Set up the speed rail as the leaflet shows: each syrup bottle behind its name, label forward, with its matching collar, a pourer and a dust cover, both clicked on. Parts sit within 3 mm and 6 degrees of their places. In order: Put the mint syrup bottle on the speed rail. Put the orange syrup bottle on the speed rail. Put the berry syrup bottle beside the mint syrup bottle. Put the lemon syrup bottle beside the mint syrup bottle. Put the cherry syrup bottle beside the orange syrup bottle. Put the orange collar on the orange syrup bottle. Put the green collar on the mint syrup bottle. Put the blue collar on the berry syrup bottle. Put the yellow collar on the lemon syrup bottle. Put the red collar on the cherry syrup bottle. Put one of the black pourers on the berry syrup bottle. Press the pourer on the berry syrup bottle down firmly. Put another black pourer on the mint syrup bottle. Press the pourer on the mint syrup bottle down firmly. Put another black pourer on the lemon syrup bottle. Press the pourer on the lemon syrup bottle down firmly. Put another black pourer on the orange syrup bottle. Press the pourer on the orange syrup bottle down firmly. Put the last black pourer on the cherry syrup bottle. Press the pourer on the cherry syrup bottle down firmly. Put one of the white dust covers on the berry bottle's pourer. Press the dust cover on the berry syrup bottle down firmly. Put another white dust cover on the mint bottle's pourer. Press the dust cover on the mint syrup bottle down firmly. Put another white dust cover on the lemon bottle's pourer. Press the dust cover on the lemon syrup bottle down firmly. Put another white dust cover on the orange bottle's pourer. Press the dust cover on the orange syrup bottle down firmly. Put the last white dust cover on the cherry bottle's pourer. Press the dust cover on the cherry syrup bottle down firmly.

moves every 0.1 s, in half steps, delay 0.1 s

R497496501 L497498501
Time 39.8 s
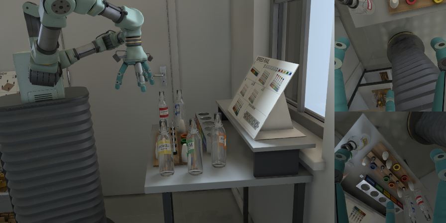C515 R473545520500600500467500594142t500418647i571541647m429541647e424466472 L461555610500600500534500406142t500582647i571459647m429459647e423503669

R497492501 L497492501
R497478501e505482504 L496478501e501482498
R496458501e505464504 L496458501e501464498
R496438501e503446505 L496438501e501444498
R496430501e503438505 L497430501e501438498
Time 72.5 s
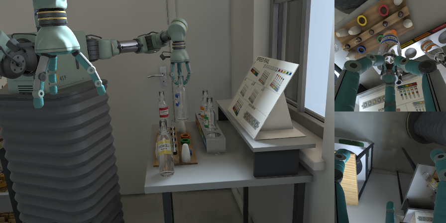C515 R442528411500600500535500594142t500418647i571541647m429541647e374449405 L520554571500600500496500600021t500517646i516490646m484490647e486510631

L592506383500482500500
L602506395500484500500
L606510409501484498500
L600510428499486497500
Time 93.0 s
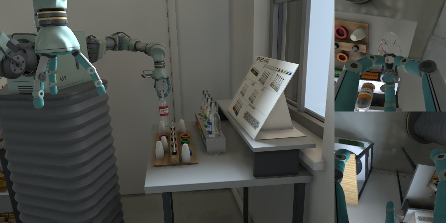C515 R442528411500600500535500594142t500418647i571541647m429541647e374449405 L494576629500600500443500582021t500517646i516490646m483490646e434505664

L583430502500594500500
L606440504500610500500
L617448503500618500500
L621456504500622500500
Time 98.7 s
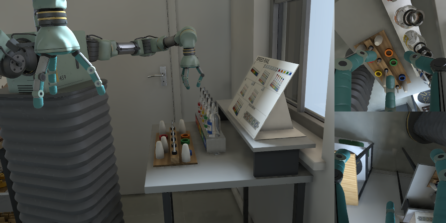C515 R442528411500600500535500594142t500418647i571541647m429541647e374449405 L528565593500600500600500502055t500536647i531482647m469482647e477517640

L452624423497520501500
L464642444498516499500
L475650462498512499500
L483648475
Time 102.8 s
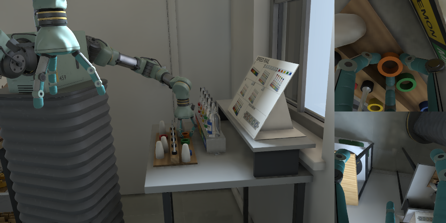C515 R442528411500600500535500594142t500418647i571541647m429541647e374449405 L519617579500600500599500489038t500527646i523487646m476486646e477540633

L503364505
L506344508
L510332514
L518330523
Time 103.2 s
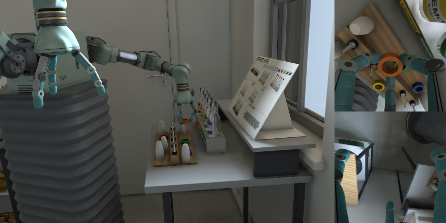C515 R442528411500600500535500594142t500418647i571541647m429541647e374449405 L520595580500600500599500489038t500526646i523487646m476486646e478530637

L532336536
L546346551
L567364571
L583386587
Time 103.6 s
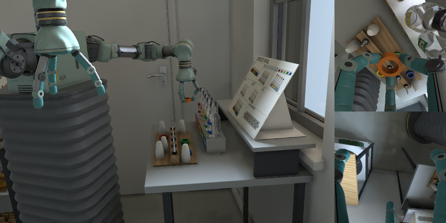C515 R442528411500600500535500594142t500418647i571541647m429541647e374449405 L527571587500600500599500489038t500526646i523487646m476486646e479519639

L594414599
L598438604
L590462597
L578482583
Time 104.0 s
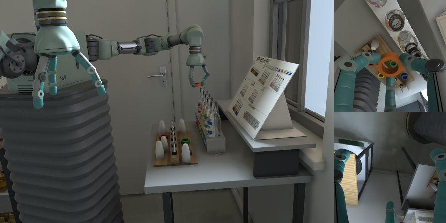C515 R442528411500600500535500594142t500418647i571541647m429541647e374449405 L542560602500600499599500489038t500526646i523487646m476486646e481512637

L554502558
L532516536
L513518517
hold
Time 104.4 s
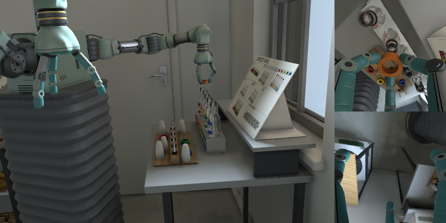C515 R442528411500600500535500594142t500418647i571541647m429541647e374449405 L549561610500600500599500489038t500526646i523487646m476486646e484512634

hold
hold
hold
L499510497
L500524494
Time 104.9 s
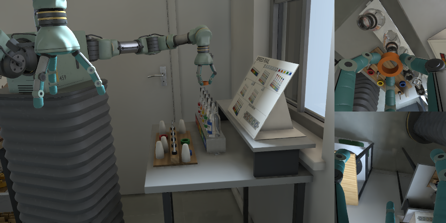C515 R442528411500600500535500594142t500418647i571541647m429541647e374449405 L550562610500600500599500489038t500526646i523487646m476486646e483512634

L501538492
L501544492
L499542496
L499540497
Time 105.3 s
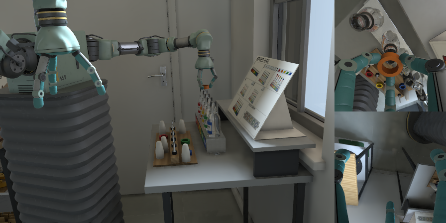C515 R442528411500600500535500594142t500418647i571541647m429541647e374449405 L550569609500600500599500489038t500526646i523487646m476486646e484515634

L498544499
L496552499
L496552501
L496546499
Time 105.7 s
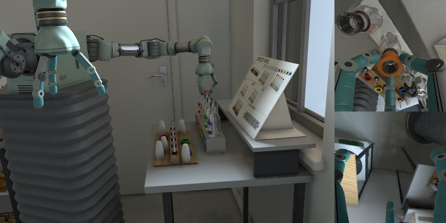C515 R442528411500600500535500594142t500418647i571541647m429541647e374449405 L550577609500600500599500489038t500526646i523487646m476486646e484519633

L497528501
hold
hold
hold
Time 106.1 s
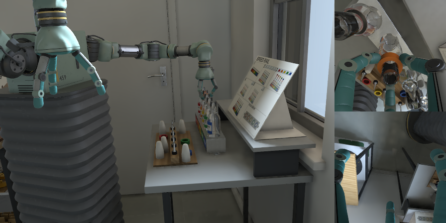C515 R442528411500600500535500594142t500418647i571541647m429541647e374449405 L550580609500600500599500489038t500526646i523486646m476486646e483520633

hold
L498500499i489507495
Lt500496499i495504498m505503498
Lt500501500i500500501m500500501
Lt500502500i501499500m499499500
Lt500503500i502499500m498499500
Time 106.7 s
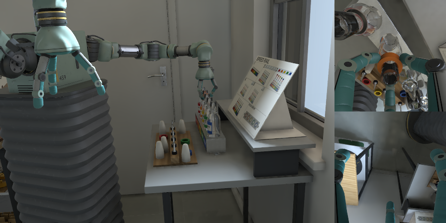C515 R442528411500600500535500594142t500418647i571541647m429541647e374449405 L550580609500600500599500489041t500528646i525486647m475485647e483520633

Lt500503500i503498500m497498500
Lt500507500i506496500m494497500
hold
hold
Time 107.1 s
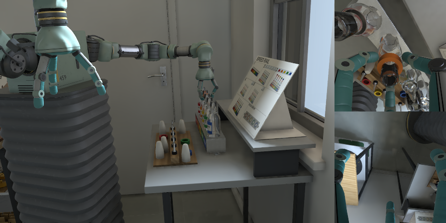C515 R442528411500600500535500594142t500418647i571541647m429541647e374449405 L550581609500600500599500489053t500534646i530483647m470483646e483521633

Lt500502500
Li501500500
L498490499
L498474499
L494450494
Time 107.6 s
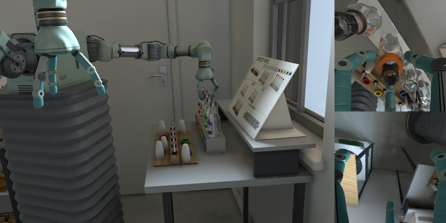C515 R442528411500600500535500594142t500418647i571541647m429541647e374449405 L550580609500600500599500489056t500536646i531482647m469482646e483520633

L487424487
L471410465t500499500
L453410438500498500500
L433424408
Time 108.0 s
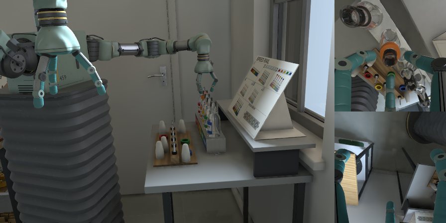C515 R442528411500600500535500594142t500418647i571541647m429541647e374449405 L547568605500600500599500489056t500536646i531482647m469482646e483515635

L419446389500496500500i499500500
L411470376500496500500
L407494372499494502500
L409522375499494502500
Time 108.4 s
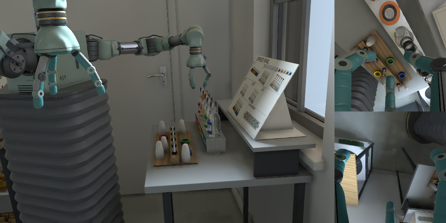C515 R442528411500600500535500594142t500418647i571541647m429541647e374449405 L535562587501600500600499492055t500535646i531482647m469482646e483514634

L415548381499494502500
L425580395
L438606414499496502500
L452628436497496501500
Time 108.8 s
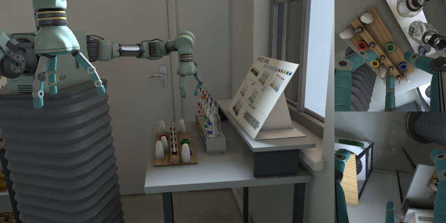C515 R442528411500600500535500594142t500418647i571541647m429541647e374449405 L523572570500600501600500494055t500535646i530482647m469482646e486521629

L465642455498496499500
L476648471498496499500
L483644482
L491632491
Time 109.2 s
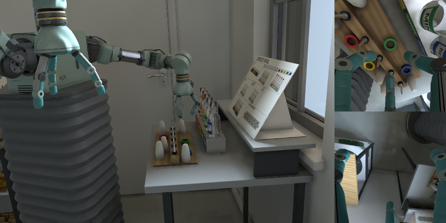C515 R442528411500600500535500594142t500418647i571541647m429541647e374449405 L519595564500600500600500496055t500535646i530482647m469482646e486534626

L493614496
L496592499
L496568499
L496546501
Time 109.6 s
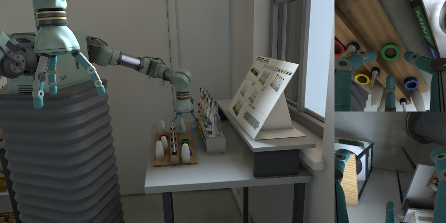C515 R442528411500600500535500594142t500418647i571541647m429541647e374449405 L518611563500600500600500497055t500535646i530482647m469482646e484543624

L497524501
hold
hold
hold
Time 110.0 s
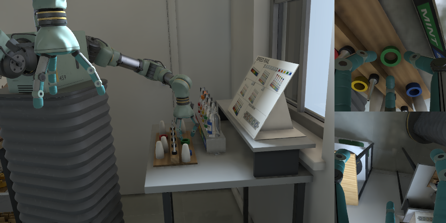C515 R442528411500600500535500594142t500418647i571541647m429541647e374449405 L518615563500600500600500497055t500535646i530482647m469482646e483544624

L498514499
L500528500
L500540500
L500540500t500496500i496503500m503502500
L498528499m504502500
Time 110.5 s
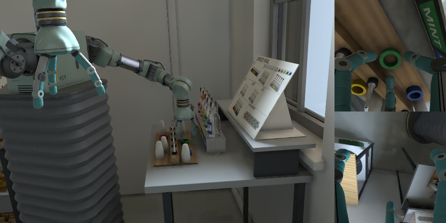C515 R442528411500600500535500594142t500418647i571541647m429541647e374449405 L518619563500600500600500497055t500535646i530482647m469482646e483547622

Lt500496500i496503500m504502500
Lt500496500i495503500m504502500
Lt500496500i495503500m504502500
Lt500496500i495503500m504502500
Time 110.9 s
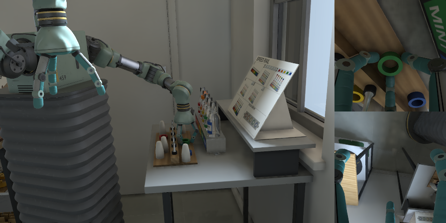C515 R442528411500600500535500594142t500418647i571541647m429541647e374449405 L518622563500600500600500497043t500529646i525486647m474485646e482548622

Lt500496500i498501500m504502500
Lt500498499i497502498m502501499
Lt500495498i492504496m506504497
Lt500492497i488507495m510506496
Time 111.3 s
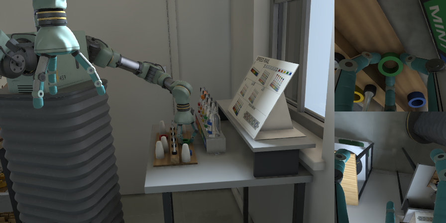C515 R442528411500600500535500594142t500418647i571541647m429541647e374449405 L518622562500600500600500497039t500528646i523487646m475486646e482548622

L499496502m511506496
L497482501t500492497
L499464502
L499434502
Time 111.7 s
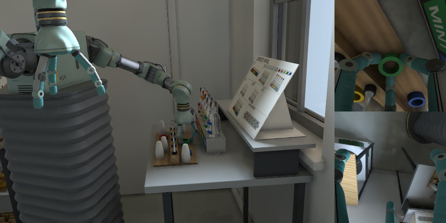C515 R442528411500600500535500594142t500418647i571541647m429541647e374449405 L518620563500600500600500496038t500527646i522487646m476486646e482547622

L499406502
L501378503
L504356501e522436509
L509344503e523430508
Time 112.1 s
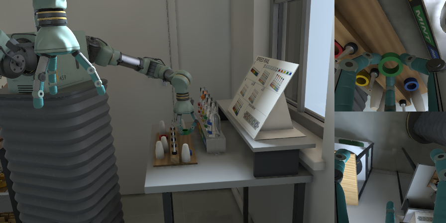C515 R442528411500600500535500594142t500418647i571541647m429541647e374449405 L519604563500600500600500497038t500527646i523487646m476486646e485539625

L514340503
L525340506
L538344506
L561356512
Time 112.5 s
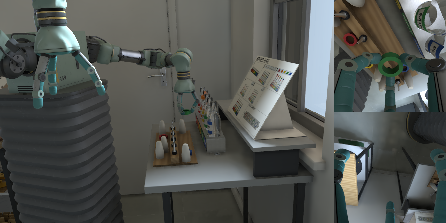C515 R442528411500600500535500594142t500418647i571541647m429541647e374449405 L522579563500600500600500497038t500527646i523487646m476486646e488527625

L582370514
L602396517
L610422518
L606452516
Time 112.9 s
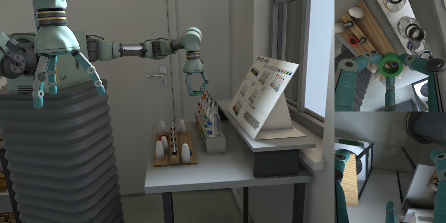C515 R442528411500600500535500594142t500418647i571541647m429541647e374449405 L537562566500600499600500497038t500527646i523487646m476486646e493515620

L592476516
L563498513
L537516508
L515516505
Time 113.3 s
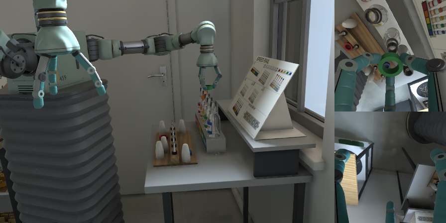C515 R442528411500600500535500594142t500418647i571541647m429541647e374449405 L549560568499600500600501497038t500527646i523487646m476486646e497512614

hold
hold
hold
hold
L496512501
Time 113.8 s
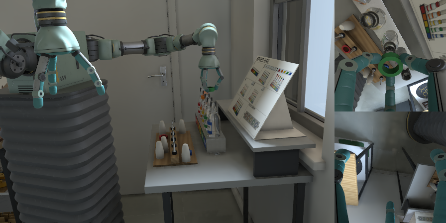C515 R442528411500600500535500594142t500418647i571541647m429541647e374449405 L550562568500600500600500497038t500527646i523487646m476486646e497513614

L494528500
L494540500
L494542500
L496540501
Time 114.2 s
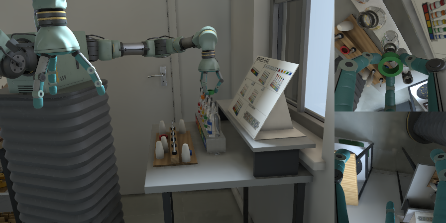C515 R442528411500600500535500594142t500418647i571541647m429541647e374449405 L549567568500600500600500497038t500527646i523487646m476486646e496516614

L496538501
L497546501
L498554499
L498556499
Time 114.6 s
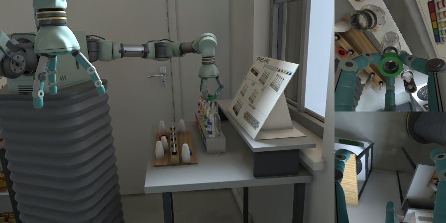C515 R442528411500600500535500594142t500418647i571541647m429541647e374449405 L549574568500600500600500497038t500527646i523487646m476486646e496520614

L498548499
L497530501
hold
hold
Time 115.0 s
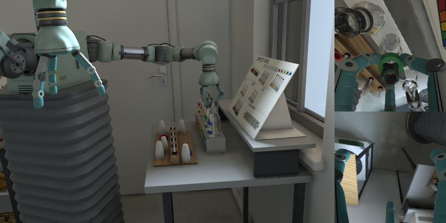C515 R442528411500600500535500594142t500418647i571541647m429541647e374449405 L549580568500600500600500497038t500527646i523487646m476486646e495524614

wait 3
Lt500496499i494503498m505504498
Lt500501500i499500500m500500501
Lt500502500i501499500m499499500
Lt500503500i502499500m498499500
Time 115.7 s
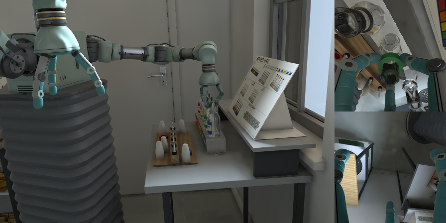C515 R442528411500600500535500594142t500418647i571541647m429541647e374449405 L549580568500600500600500497040t500528646i523487646m475486647e495524614

Lt500503500i503498500m497498500
Lt500506500i507496500m494497500
Lm495497500
hold
